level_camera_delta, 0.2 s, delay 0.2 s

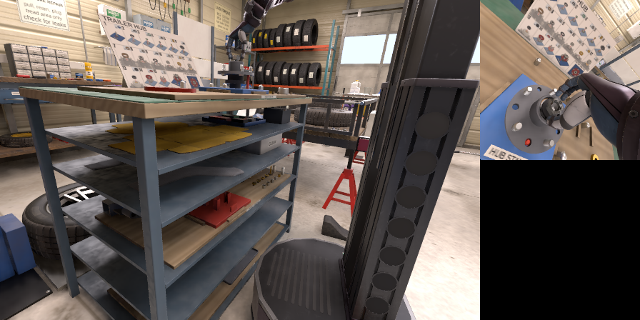R -19 -114 929, 0 100 0, -80 0 60, 41, tips 12 13 104, 20 66 105, 5 66 105, -8 34 56, -18 33 50. Base. Camera 891, 2 30 95, 100 -5 0

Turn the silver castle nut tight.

R499501498499401499500t500500500i500500500m500500500r500500500l500500500 B500500500
